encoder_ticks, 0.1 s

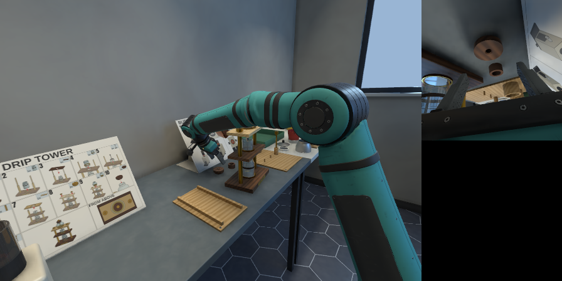R joints 19 18 87 -33 79 102, 749 -360 75, -21 -50 -84, 92 -38 0, 82. Camera 263 397 443, 54 -79 -29, -83 -55 -6
2261,2257,3038,1669,2945,3204,82

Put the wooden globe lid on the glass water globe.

2259,2260,3047,1663,2933,3209,82
